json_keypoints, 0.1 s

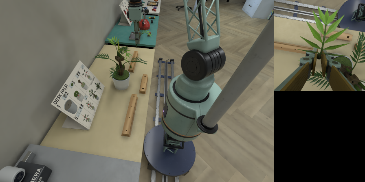R 393 -447 1076, -8 0 -100, -3 100 1, 11. Base. Camera 251 574 1583, 9 -68 -72, -99 -15 2
{"arm": {"points": [402.8, -447.0, 1195.2, 393.7, -462.2, 1075.5, 392.8, -431.2, 1075.7]}, "base": [0.0, 0.0, 0.000]}

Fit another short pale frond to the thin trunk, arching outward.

{"arm": {"points": [414.6, -417.6, 1208.1, 407.1, -427.3, 1088.3, 403.0, -407.7, 1088.6]}, "base": [0.0, 0.1, 0.000]}
